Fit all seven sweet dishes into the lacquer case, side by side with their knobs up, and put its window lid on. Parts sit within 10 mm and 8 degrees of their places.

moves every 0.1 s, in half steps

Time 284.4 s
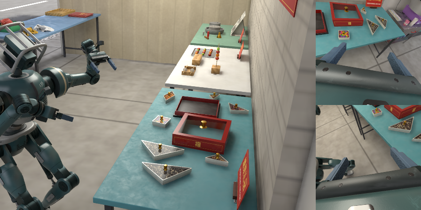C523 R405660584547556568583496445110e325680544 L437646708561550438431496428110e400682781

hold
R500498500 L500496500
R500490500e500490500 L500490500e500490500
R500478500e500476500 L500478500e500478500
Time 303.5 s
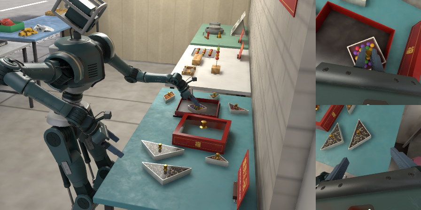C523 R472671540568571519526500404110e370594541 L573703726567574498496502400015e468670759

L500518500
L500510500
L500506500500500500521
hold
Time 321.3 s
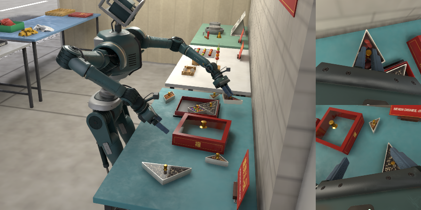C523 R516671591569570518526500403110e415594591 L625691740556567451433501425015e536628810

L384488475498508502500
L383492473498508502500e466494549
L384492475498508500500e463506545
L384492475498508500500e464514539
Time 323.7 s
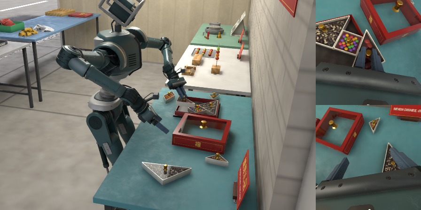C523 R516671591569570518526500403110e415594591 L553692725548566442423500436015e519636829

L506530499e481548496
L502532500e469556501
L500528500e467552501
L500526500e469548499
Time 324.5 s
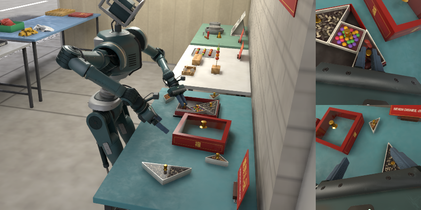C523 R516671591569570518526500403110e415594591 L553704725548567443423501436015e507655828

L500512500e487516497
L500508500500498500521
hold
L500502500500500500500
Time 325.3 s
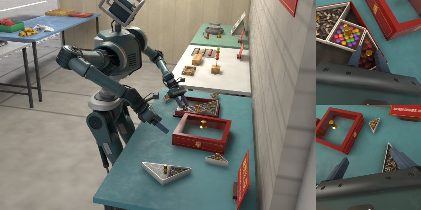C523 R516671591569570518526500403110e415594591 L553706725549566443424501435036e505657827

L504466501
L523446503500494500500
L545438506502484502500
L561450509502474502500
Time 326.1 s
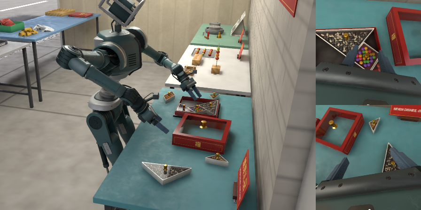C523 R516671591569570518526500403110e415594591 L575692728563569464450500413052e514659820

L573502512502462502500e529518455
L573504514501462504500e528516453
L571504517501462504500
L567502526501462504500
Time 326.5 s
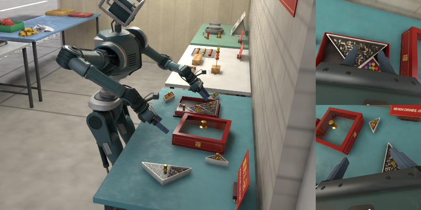C523 R516671591568571518526500403110e415594591 L590693731568571483477500403052e520662810

L563504535501460504500
L555504545501460504500
L541504554500462502500
L523502565500464502500e507490505
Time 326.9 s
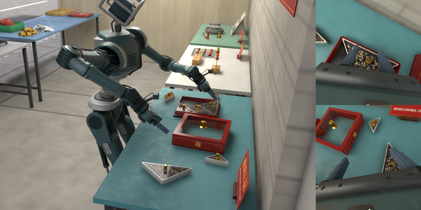C523 R516671591568571518526500403110e415594591 L601694742568573503505500400052e523663804

L508504572501462504500e504484516
L494504573501462504500e499486521
L483504571499462504500e496484526
L477504571499462504500e500474529
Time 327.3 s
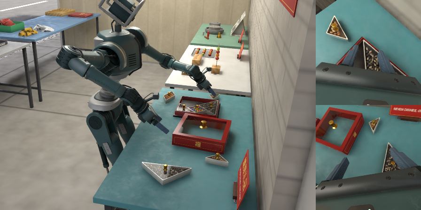C523 R516671591569570518526500403110e415594591 L599694757563575522533500406052e523660808

L480502572499462504500e505464532
L483504571499462504500e505462530
L490506572499462504500e503470522
L507510568497460505500e509474510
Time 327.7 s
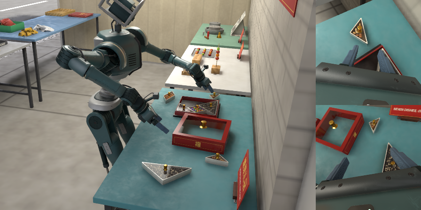C523 R516671591569570518526500403110e415594591 L596695772552577537558500418052e524653814

L524514562497462505500e516482496
L538512557498462502500e521486485
L540512550498466502500e524484478
L538510543498472502500e518486481
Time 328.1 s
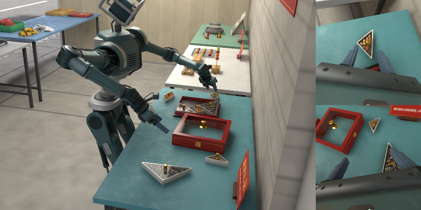C523 R516671591569570518526500403110e415594591 L603698784539578548577500437052e528649812

L528508533498482500500
L514506517498490500500
hold
hold
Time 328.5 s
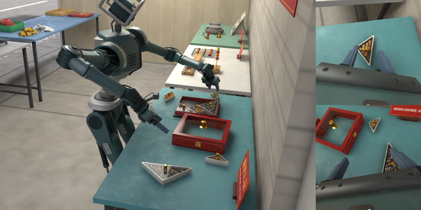C523 R516671591569570518526500403110e415594591 L606699787536579550581500442052e530648810

hold
L506516507
L510532516
L510540518
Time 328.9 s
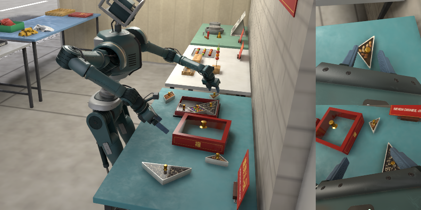C523 R516671591569570518526500403110e415594591 L607702789536579550581500442052e529649809

L510538516502502500460
L509530512502502500460
L506520509500500500460
L503508503500500500460
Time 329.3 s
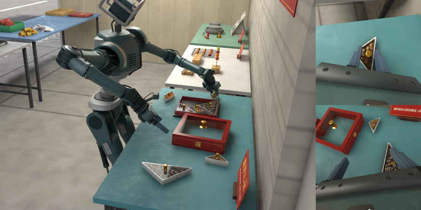C523 R516671591569570518526500403110e415594591 L609709792536579550581500442029e529651808

L500502500500500500467
L500500500
hold
hold
hold
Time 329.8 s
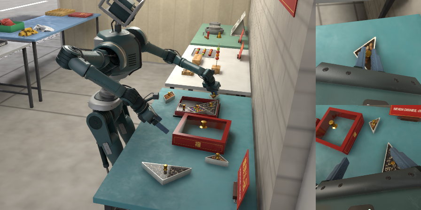C523 R516671591569570518526500403110e415594591 L609709792536579550581500442014e529651808

L500488500
L500474500
L497446497500502500500
L493428489500506500500
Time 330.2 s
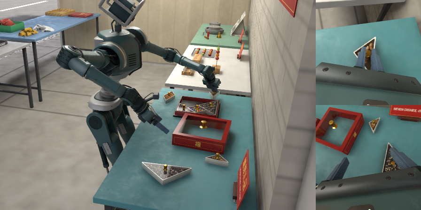C523 R516671591568571518526500403110e415594591 L608701791537579550580500441014e529649810

L486434483500518500500
L480456476500530500500
L478474476500538500500
L480484476500538500500
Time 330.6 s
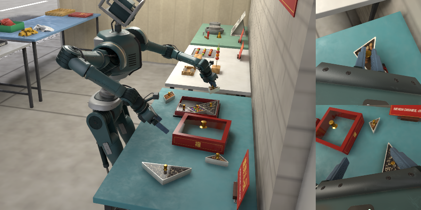C523 R516671591569570518526500403110e415594591 L604692787547579540565500424014e526645817

L483488477500540500500
L483490477500540500500
L481492478500538500500
L480492476500538500500
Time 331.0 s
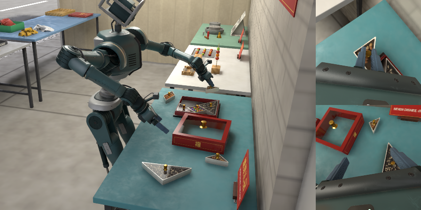C523 R516671591569570518526500403110e415594591 L601690782556579526541500409014e521642824

L483492477500538500500
L483494477500540500500
L480496476500538500500
L480496476500538500500
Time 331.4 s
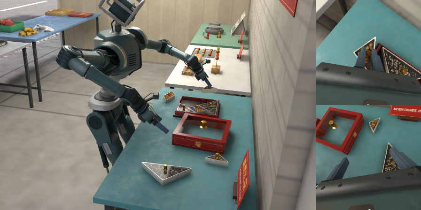C523 R516671591569570518526500403110e415594591 L597689777561579511517501401014e516639829

L480496476500540500500
L481496478500538500500
L480496476498538500500
L480496476498538500500
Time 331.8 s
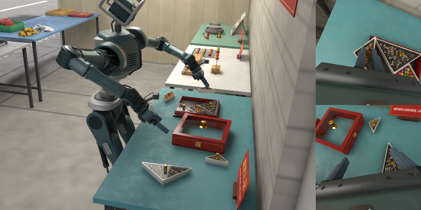C523 R516671591569570518526500403110e415594591 L593689772561579491485500401014e512636834

L478496476500540498500
L478496476500540498500
L480496476500538500500
L481496478500538500500
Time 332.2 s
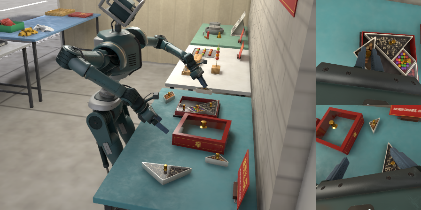C523 R516671591569570518526500403110e415594591 L588688766556579474457500409014e509633837

L478496476500540500500
L479496478500538500500
L481496478500538500500
L481496478500538500500e500490502
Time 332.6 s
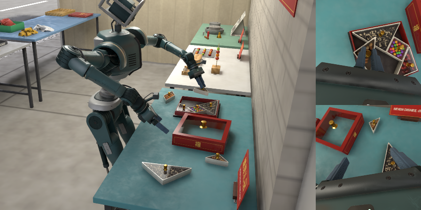C523 R516671591569570518526500403110e415594591 L584687762546579459433500425014e507631838

L481496478500540498500e504490499
L479498478500540498500
L479498478500538500500
L479498478502538500500
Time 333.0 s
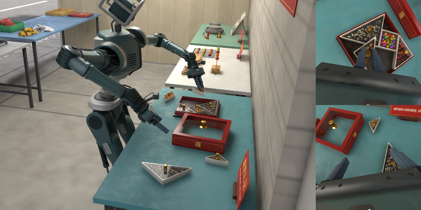C523 R516671591569570518526500403110e415594591 L580687757535579449417500444014e508630838

L478498476502540500500
L479498478500540500500
L479498478500538500500
L479498478500538500500
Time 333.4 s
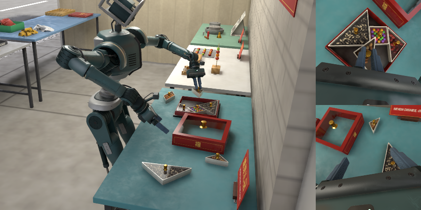C523 R516671591569570518526500403110e415594591 L575687752516579441404500474014e511632836

L478500476500540498500
L479500478500540498500
L479502478500538500500
L479502478500538500500
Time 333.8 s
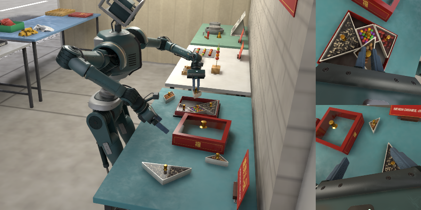C523 R516671591569570518526500403110e415594591 L570687747499579438400500503014e515635832

L479506478500538500500
L476508477500536500500
L479518480502526500500
L484524485502516500500
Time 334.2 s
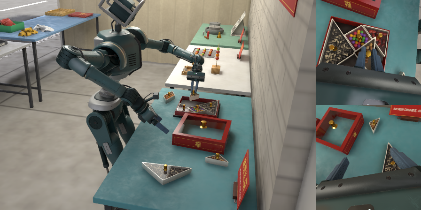C523 R516671591569571518526500403110e415594591 L566690743485579441403500525014e519638827

L492518494
hold
L500502500
L500500500
L500502500
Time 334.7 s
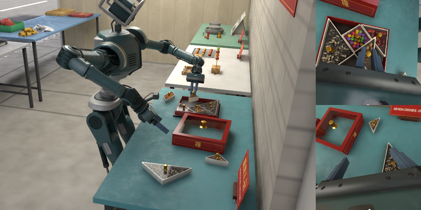C523 R516671591569571518526500403110e415594591 L565691742484579441404500527014e520639826

L498510498500502500500
L497522497
L497530497500502502500
L500532498
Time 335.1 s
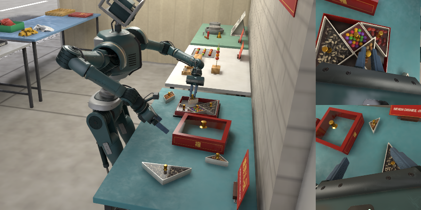C523 R516671591569570518526500403110e415594591 L565696741482579441404499528014e520641825

L500530500
L500528502
L500528502500500498500
L500528500
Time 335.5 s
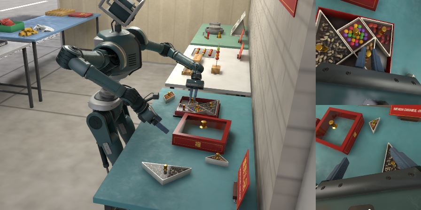C523 R516671591569570518526500403110e415594591 L565702742483579441404500528014e520643824

L500524500
L500518500
L500512500
L500508500500500500522
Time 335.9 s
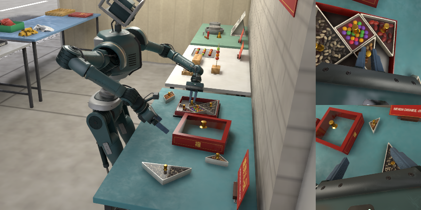C523 R516671591569570518526500403110e415594591 L565706741483579441404500528015e520645824

L500504500
hold
hold
hold
hold
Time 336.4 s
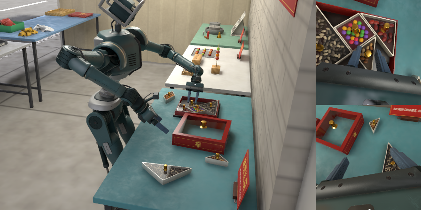C523 R516671591569570518526500403110e415594591 L565706741483579441404500528036e520645823

R521508501500498500460 L500484500
R543518500500498500460 L500464500e502482508
R570532501500496500460 L500438502e501468514
R591538504500492500460 L500418508500498500500
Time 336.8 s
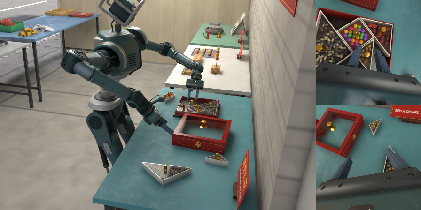C523 R525675591568571520528500404086e422600587 L565699742483579441404500528036e520642825

R599542504500492500466 L500418527498486500500
R601544502500494500500 L500430545496474501500
R600542500500496500500 L501450557496468501500
R604542499500494500500e587644515 L502464561496464501500
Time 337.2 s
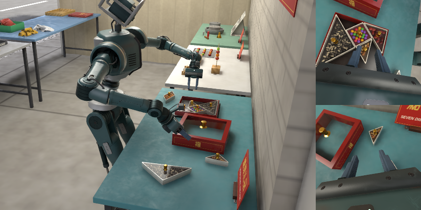C523 R546684592567571524533500406052e436630583 L565684750493578438401501513036e513633834

R605544501500492500500 L502474563494462501500
R604542505498492500500 L502480565494464501500
R602542506498492500500 L501482567496462501500
R595538505500494498500 L501484567496462501500
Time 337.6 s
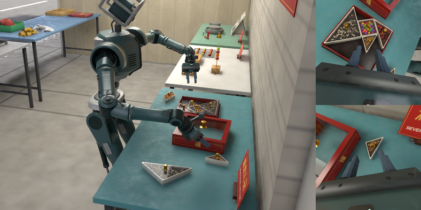C523 R568693592565571528539500408052e458649590 L565679764510576436401500485036e499624843

R577532503500494498500 L501486567496464499500
R554522502 L501486567496464499500
R527508500 L501486566496464499500
L501484567498462498500
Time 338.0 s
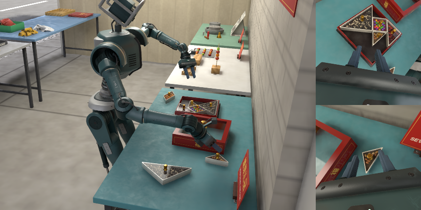C523 R580698593565570530541500409052e472653596 L565676778528574438409500458036e486614847

R500498498498500500500 L499486568498462498500
L499486568498462498500
L501486567497464497500
L502488563497468497500
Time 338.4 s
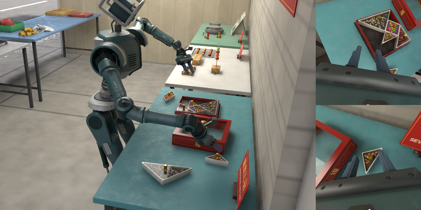C523 R580698593564571529541500409052e472653596 L565673793545572447424500435036e476604847

L502488553498474498500
L501492539498482498500
L501494522500490498500e485496499
L500498508e492504502
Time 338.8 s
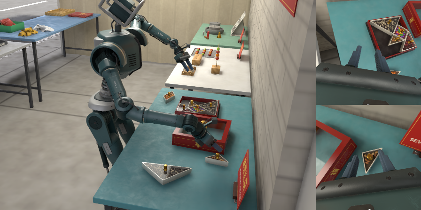C523 R580698593564571529541500409052e472653596 L565672801553570453434500425036e470601847

hold
hold
hold
hold
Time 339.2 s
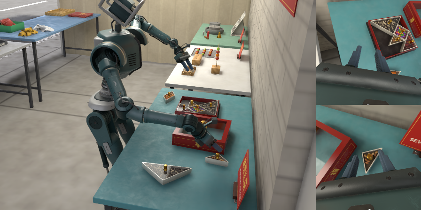C523 R580698593564571529541500409052e472653596 L565671801554570453434500425036e470601847

R505518503
R512538506
R515548511
R517546511500500500460
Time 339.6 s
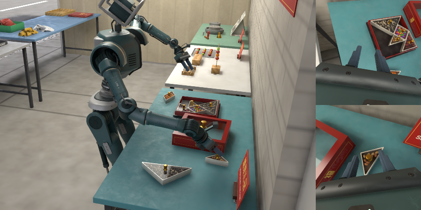C523 R582706594564571529541500409052e475655599 L565671801554570453434500425036e470601847

R512538508500500500460
R507524505500500500460
R502510502500500500461
R502504502
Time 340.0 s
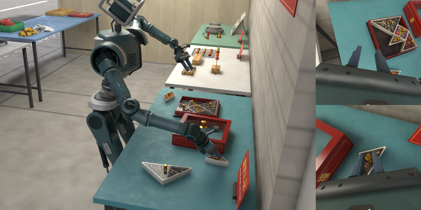C523 R584710595564571529542500409017e478657602 L565671801554570453434500425036e470601847

hold
R500500500
R500498500
R500488498
